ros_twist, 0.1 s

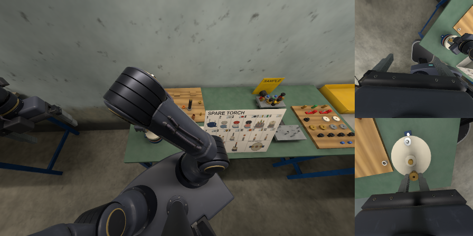R 398 -36 116, 0 0 -100, -82 57 0, 24. L 384 227 409, 0 0 -100, 0 -100 0, 110. Base. Head -32 59. Camera 30 -34 765, 44 -27 -86, -52 -85 0

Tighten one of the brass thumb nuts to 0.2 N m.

right_twist: {linear: {x: 0.000, y: 0.000, z: 0.000}, angular: {x: -0.01, y: -0.02, z: -0.20}}
right_gripper: {position: 0.013}
left_twist: {linear: {x: 0.000, y: 0.000, z: 0.000}, angular: {x: 0.00, y: 0.00, z: 0.00}}
left_gripper: {position: 0.110}
cmd_vel: {linear: {x: 0.000, y: 0.000}, angular: {z: 0.00}}
head: {pan: 0.00, tilt: 0.00}
